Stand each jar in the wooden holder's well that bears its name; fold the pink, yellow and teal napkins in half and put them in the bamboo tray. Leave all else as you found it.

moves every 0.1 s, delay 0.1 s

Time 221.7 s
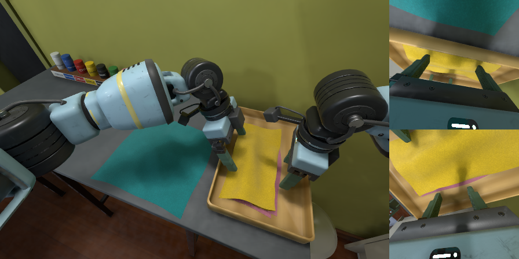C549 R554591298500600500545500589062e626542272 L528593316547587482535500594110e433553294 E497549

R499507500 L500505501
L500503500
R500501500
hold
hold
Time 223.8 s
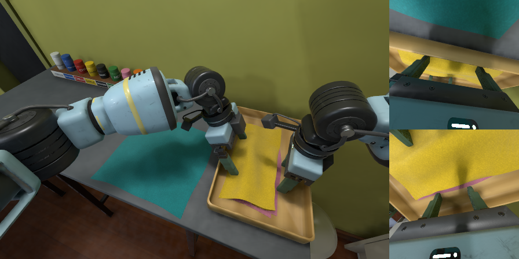C549 R554596298500600500545500589062e626544271 L529597315547587482535500594110e434555294 E497549

R502501499
R503501499 L500502500
R503502499
R502502499 L500501500
R502501499
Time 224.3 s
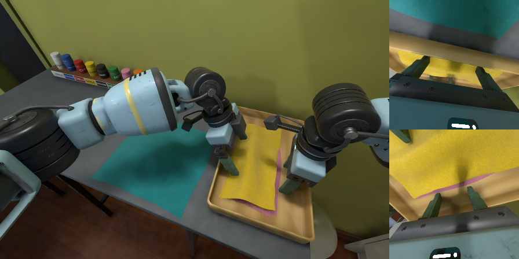C549 R555596298500600500545500589062e627544270 L530597315547587482535500594110e434555294 E497549

R503501499
R503501499
R503501499
R502501500
R501502500 L501502500
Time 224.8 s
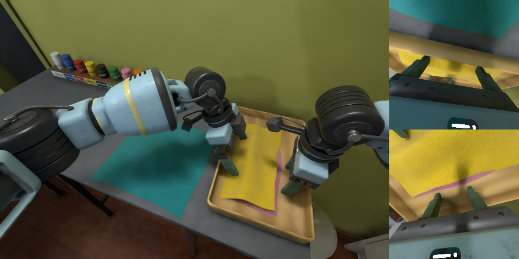C549 R557597297500600500545500589062e629545269 L530597315547587482535500594110e434555294 E497549

hold
hold
R500499500
R500497500
R498496501
R497496502
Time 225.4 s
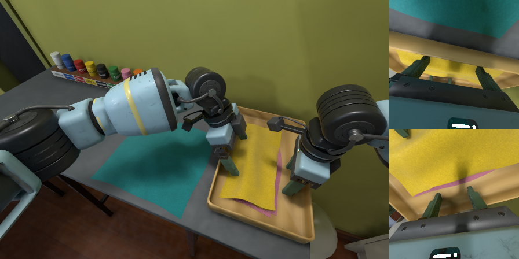C549 R557596297500600500545500589062e629544269 L530597315547587483535500594110e434555294 E497549

R495498503
R494500503
R493501503
R493501502
R495501502
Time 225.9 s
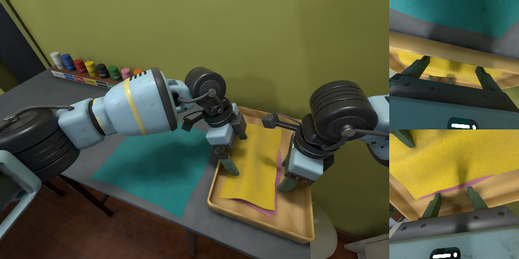C549 R554595298500600500545500589062e626544271 L530597315547587483535500594110e434555294 E497549

R497501502
R498502501
hold
R500501500
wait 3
R500501500
